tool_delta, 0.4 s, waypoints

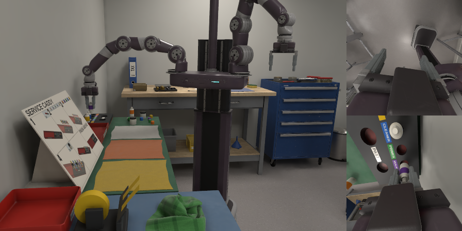R -512 341 1710, 0 100 1, -99 0 -12, 27. L 526 76 1365, 1 100 0, -93 1 36, 94. Base. Camera 431, 0 22 97, 100 -1 0

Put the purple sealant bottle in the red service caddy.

R498501503500501500495 L500500500 B500500500
